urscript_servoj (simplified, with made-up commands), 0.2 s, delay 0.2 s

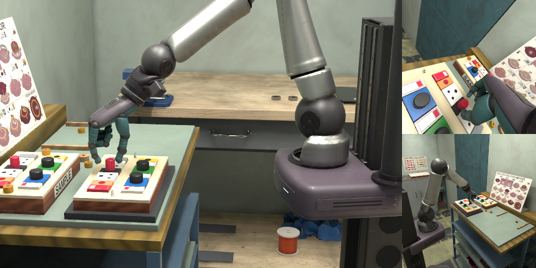R joints 41 21 50 111 -31 18 16, 549 45 92, 4 0 -100, 98 21 4, 18, tips 13 23 125, 15 68 125, 6 44 74, -10 40 66, -22 39 60. Torso joints 623. Base. Camera 510 1387 547, -12 -95 -29, -99 12 0
servoj([0.7231, 0.3609, 0.8752, 1.9377, -0.5451, 0.3147, 0.2723])
rq_move(207)
set_thumb([0.013, 0.023, 0.125])
set_index([0.015, 0.068, 0.125])
set_middle([0.006, 0.044, 0.074])
set_ring([-0.010, 0.040, 0.066])
set_little([-0.022, 0.039, 0.060])
set_torso([0.623])
set_base([0.000, 0.000, 0.0000])

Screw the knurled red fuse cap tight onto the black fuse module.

servoj([0.7823, 0.4066, 0.9568, 1.9148, -0.5347, 0.3772, 0.1992])
rq_move(211)
set_thumb([0.015, 0.025, 0.124])
set_little([-0.021, 0.039, 0.059])
